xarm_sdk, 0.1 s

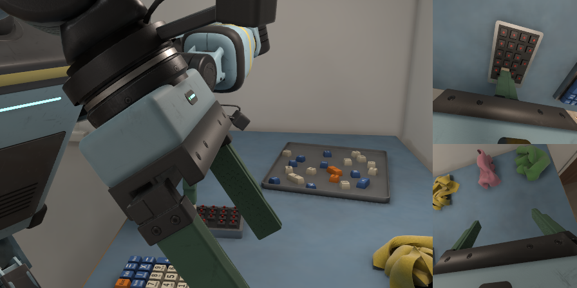R 690 -207 210, 52 22 -83, 39 -92 1, 110. L 376 172 47, 0 0 -100, 43 -90 0, 0. Base. Camera 805 -443 363, -50 82 -28, 85 52 1
right.set_servo_cartesian([690.4, -207.5, 209.8, 179.6, -34.4, 23.1])
right.set_gripper_position(850)
left.set_servo_cartesian([376.2, 172.4, 46.6, -180.0, 0.1, 25.5])
left.set_gripper_position(0)
base.move(0.0, 0.0, 0.0)

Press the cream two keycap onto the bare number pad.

left.set_servo_cartesian([376.2, 172.4, 41.6, -180.0, 0.1, 25.5])
left.set_gripper_position(3)
base.move(-0.2, 0.0, 0.0)
